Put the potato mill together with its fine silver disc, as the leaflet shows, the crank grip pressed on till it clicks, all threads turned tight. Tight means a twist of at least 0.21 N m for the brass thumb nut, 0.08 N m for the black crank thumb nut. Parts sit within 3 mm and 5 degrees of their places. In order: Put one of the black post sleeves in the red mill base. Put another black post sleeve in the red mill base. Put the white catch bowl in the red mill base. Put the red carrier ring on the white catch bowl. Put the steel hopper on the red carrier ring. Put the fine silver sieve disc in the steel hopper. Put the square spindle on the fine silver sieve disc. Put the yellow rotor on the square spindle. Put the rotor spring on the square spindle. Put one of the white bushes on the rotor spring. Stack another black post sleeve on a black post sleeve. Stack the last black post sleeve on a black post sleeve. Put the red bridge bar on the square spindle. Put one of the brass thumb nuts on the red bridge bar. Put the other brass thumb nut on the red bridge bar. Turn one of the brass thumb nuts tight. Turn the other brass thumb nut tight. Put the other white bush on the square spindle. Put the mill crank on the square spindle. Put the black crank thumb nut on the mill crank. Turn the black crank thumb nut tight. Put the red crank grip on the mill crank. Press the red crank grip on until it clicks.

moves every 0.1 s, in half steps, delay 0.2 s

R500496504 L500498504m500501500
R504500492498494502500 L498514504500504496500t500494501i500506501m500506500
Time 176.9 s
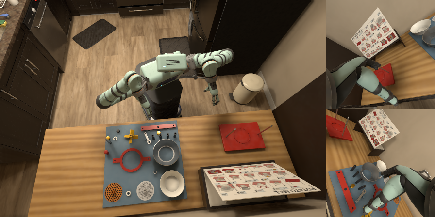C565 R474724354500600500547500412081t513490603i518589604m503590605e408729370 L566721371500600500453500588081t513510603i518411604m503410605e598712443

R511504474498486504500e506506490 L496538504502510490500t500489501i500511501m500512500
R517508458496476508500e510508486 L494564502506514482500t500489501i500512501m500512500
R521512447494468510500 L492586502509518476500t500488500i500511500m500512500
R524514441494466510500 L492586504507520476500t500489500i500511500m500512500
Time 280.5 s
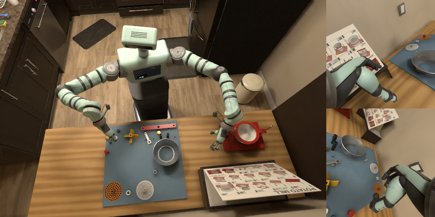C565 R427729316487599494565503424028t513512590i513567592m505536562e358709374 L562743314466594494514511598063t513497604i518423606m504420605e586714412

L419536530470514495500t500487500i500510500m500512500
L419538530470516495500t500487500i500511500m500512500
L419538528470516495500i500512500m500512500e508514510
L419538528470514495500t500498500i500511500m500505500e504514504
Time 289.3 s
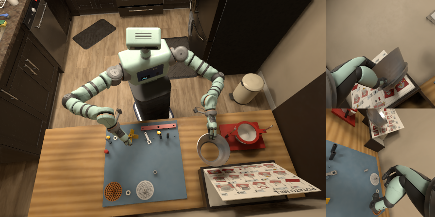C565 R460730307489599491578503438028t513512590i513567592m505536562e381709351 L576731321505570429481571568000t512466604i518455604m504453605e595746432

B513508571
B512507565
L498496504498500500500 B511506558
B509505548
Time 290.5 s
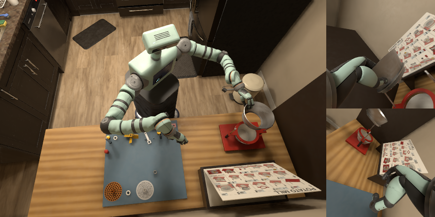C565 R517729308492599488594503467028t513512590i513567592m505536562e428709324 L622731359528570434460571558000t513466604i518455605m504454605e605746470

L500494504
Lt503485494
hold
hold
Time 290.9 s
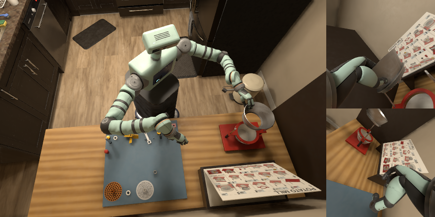C565 R517730308492599488594503467028t513512590i513567592m505536562e428709324 L623731359528570434460571558000t513466604i518454605m504454605e605746470

L500518496500498498500
L502542486502496496500
L505564478504492492500
L507580474504490490500
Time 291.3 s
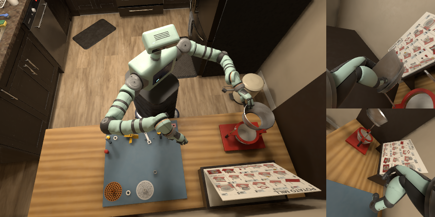C565 R517729308492599488594503467028t513512590i513567592m505536562e428709324 L623736357529570435460571558000t514466604i518454605m504454605e604749468

L507586474504490492500
L505582476504492492500
L500564484502494494500e480532481
L500542494e488520492
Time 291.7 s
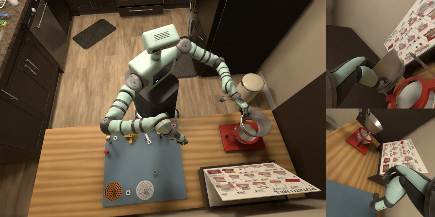C565 R517730308492599488594503467028t513512590i513567592m505536562e428709324 L625752351537571440460570558000t514466604i518454605m504454605e598761463

L500520500500500498500
hold
L498494504
hold
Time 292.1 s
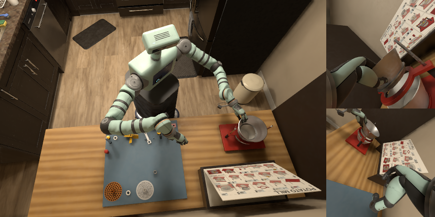C565 R517729308492599488594503467028t513512590i513567592m505536562e428709324 L625761349539571442460570559000t514466604i518454605m504454605e597763462

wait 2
L500494504
L500492504
hold
Lt501486494i499507497
hold
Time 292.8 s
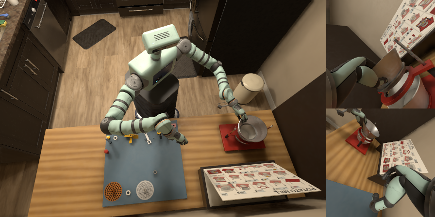C565 R517730308492599488594503467028t513512590i513567592m505536562e428709324 L625761350539571442460570559000t514466604i518454605m504454605e597763462

hold
L500502504
L502510506
L502512506
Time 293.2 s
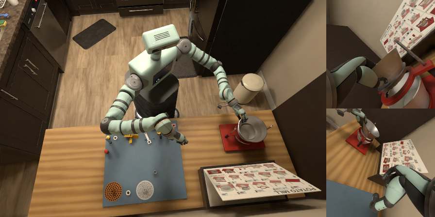C565 R517729308492599488594503467028t513512590i513567592m505536562e428709324 L625761350540571442460570559000t513467604i518455604m504454605e597763462

L500510504
L498508504
L498508504
L500510502
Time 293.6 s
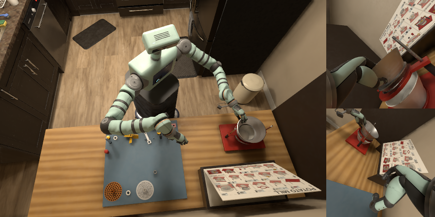C565 R517729308492599488594503467028t513512590i513567592m505536562e428709324 L626765350540571441460571559000t513466604i518455604m504453605e596765463

L500510502
L500506502
hold
hold
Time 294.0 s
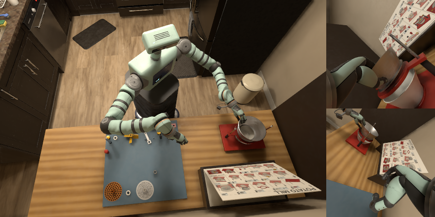C565 R517730308492599488594503467028t513512590i513567592m505536562e428709324 L626767350539571442460571559000t513466604i518454605m504454605e595767463

hold
L498496504500500500500t501493498i500504499m500502499
Lt500499500i500501500m500500501
Lt500501500i500499500m500499500
Lt500501500i500498500m500498500
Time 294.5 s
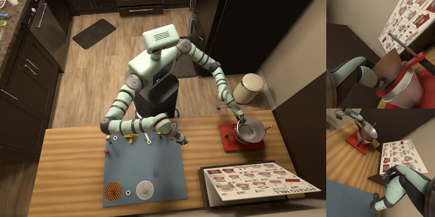C565 R517729308492599488594503467028t513512590i513567592m505536562e428709324 L626767350539571442460570559000t513467604i518454605m504453605e595766463

Lt500502499i500497499m500497499
Lt500502500i500497500m500497500
Lt500506500i500494500m500495500
hold
Lt500505500m500497500
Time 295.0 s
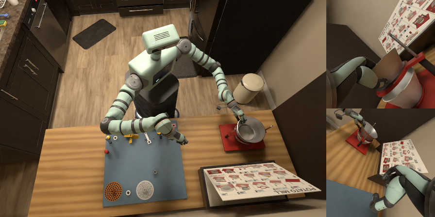C565 R517729308492599488594503467028t513512590i513567592m505536562e428709324 L626767350539571442460570559008t512470604i518450605m504449605e595767463

hold
L496488506
L492470512
L490456518i500500501
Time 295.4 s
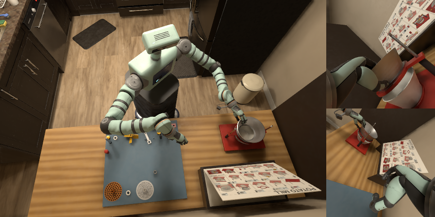C565 R517730308492599488594503467028t513512590i513567592m505536562e428709324 L626767350539571442460570559016t512475604i518446605m504446605e595766463

L487450522
L485444520
L490434518e518466504
L483432520
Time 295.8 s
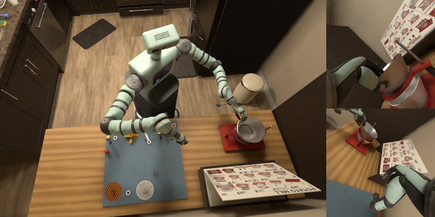C565 R517729308492599488594503467028t513512590i513567592m505536562e428709324 L623758354540571442460570559016t512475604i518446606m504446605e598763465

L471436523
L463452525
L461476527
L469492521
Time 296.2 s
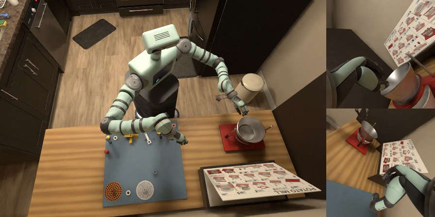C565 R517730308492599488594503467028t513512590i513567592m505536562e428709324 L618745358540571442460570559016t512475604i518446606m504446605e601758467

hold
L498498504
L500498502
hold
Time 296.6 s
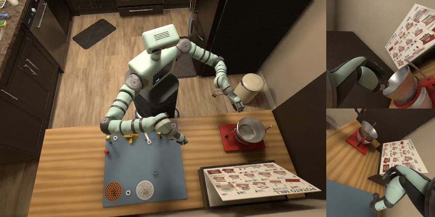C565 R517730308492599488594503467028t513512590i513567592m505536562e428709324 L614743361539571442460570559016t512475604i518446606m504446605e600759468

hold
hold
L498498502
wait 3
B500500498
B500499493
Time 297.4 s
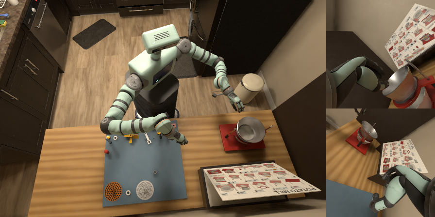C565 R517729308492599488594503467028t513512590i513567592m505536562e428709324 L613743361539571442460570559016t512475604i518446606m504446605e600759468

B500497485
B499496476
B499495468
B499494461
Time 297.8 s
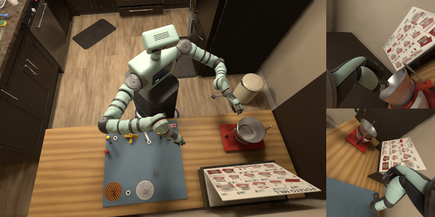C565 R508729305491599488592503461028t513512590i513567592m505536562e422709326 L608744353536571439464570561016t512475604i518446606m504446605e600759462

B499493454
B499492447
B499491441
B498490436
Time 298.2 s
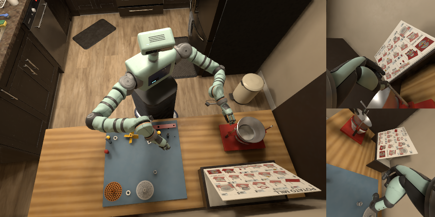C565 R483729300490599490585503448028t513512590i513567592m505536562e403709333 L589743333527571435473570566016t512475604i518446606m504446605e598759443

B498489431
B498488428
B498488424
B497488422
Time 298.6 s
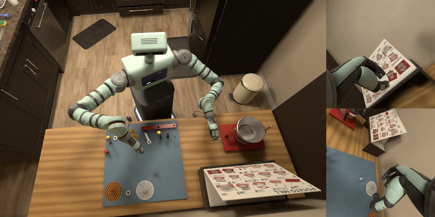C565 R447729300488599492572503431028t513512590i513567592m505536562e376709348 L557743308512571431488570570016t512475604i518446606m504446605e590759415

B497488420
B498487419
B498487418
B497488420
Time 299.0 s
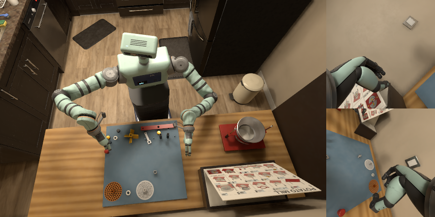C565 R406729309487599495553503415028t513512590i513567592m505536562e350709373 L515743290495571430505570571016t512475604i518446606m504446605e573759385

B497488421
B498488424
B498489428
B498489432
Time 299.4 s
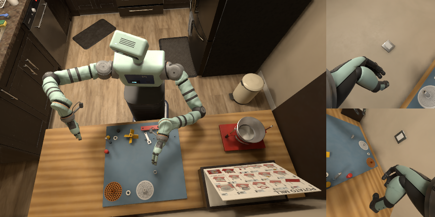C565 R374729325486599498534503406028t513512590i513567592m505536562e330709404 L476743284480571432520570568016t512475604i518446606m504446605e550759361

B498490436
B498491441
B499492447
B499493454
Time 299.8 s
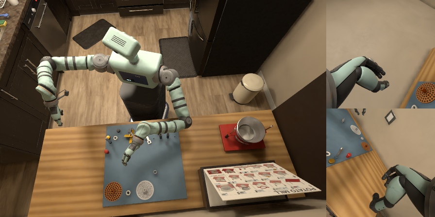C565 R347730345486599501514503401028t513512590i513567592m505536562e321709431 L439743285467571438533570563016t512475604i518446606m504446605e528759346

L504498500 B499494462
B499495469
B500496476
B500498484
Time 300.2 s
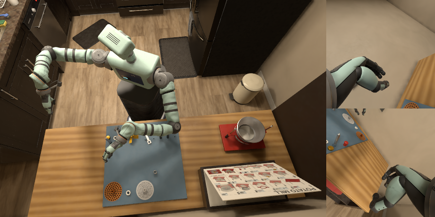C565 R333730360486599503502503400028t513512590i513567592m505536562e317709449 L417743289460571442541570558016t512475604i518446606m504446605e512759339

B500499493
hold
hold
hold
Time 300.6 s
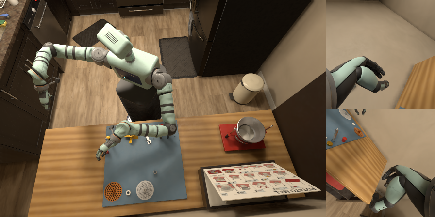C565 R330730364486599503499503400028t513512590i513567592m505536562e317709453 L412743290458571444543570557016t512475604i518446606m504446605e508759337

hold
L520508489506500496500t500502501i500498500m500498500
L541524473512498492500t500507501i500493500m500493500
L557536459518498488500t500508500i500492500m500492500
